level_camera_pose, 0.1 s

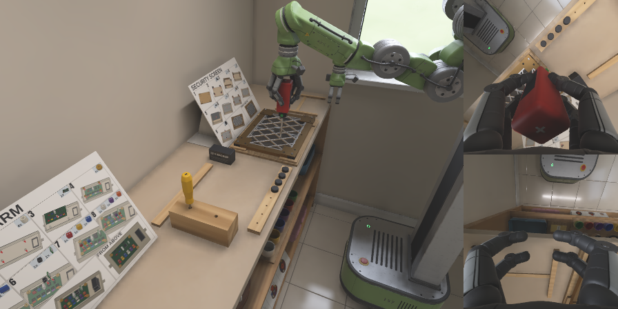R 486 606 1336, 0 100 0, -35 0 -94, 36, tips 18 -26 131, 18 26 131, -18 26 131, -18 -26 131. L 167 407 924, 0 100 0, -94 -1 -35, 21, tips 19 18 145, 18 -18 144, -18 -16 145, -18 17 144. Base. Camera 676, -2 56 83, 100 3 0
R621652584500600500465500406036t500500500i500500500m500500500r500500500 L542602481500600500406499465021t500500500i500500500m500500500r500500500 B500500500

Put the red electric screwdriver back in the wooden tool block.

Rt500500501 L541602481500600500406499465005t497479491i508532483m508532482r507468481 B506540500
